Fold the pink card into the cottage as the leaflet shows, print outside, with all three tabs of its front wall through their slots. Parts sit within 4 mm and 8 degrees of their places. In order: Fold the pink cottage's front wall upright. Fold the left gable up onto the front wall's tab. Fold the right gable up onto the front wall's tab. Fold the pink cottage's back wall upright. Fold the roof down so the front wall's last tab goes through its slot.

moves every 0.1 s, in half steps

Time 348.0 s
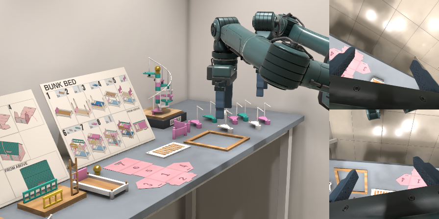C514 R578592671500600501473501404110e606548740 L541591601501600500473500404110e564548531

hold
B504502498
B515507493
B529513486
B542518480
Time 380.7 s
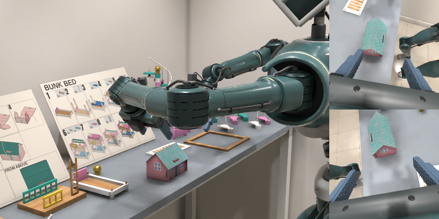C514 R522623680462571440416500554110e604572755 L496613627539570559584500446084e515569530

hold
hold
L501500502
hold
hold
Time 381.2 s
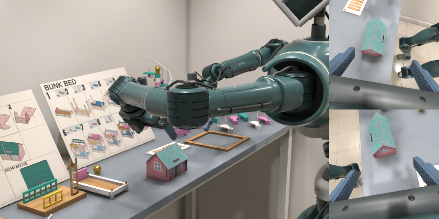C514 R522623680462571440415500553110e604572755 L496613627539571560584500446110e515569530

hold
hold
hold
hold
hold
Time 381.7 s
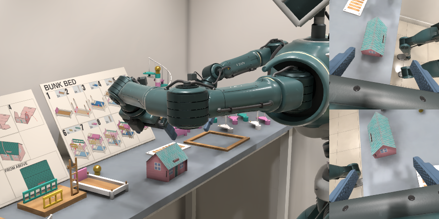C514 R522623680462571440416500553110e604572755 L496613627539571560584500446110e515569530

hold
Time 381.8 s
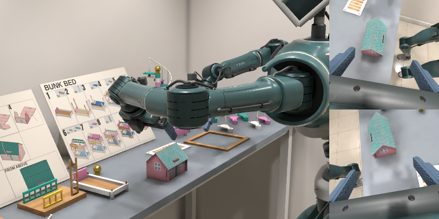C514 R522623680462571440415500553110e604572755 L496613627539571560584500446110e515569530

hold
hold
hold
hold
hold
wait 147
done
